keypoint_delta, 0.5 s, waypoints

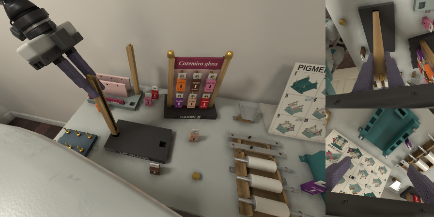R 630 228 85, -4 94 34, -95 7 -29, 128. L -193 281 317, 41 91 -10, 22 0 97, 22. Base. Head 28 49. Camera 558, 0 75 66, 100 0 0

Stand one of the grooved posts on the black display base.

R500500500 L504511498495500480504500521 B500500500
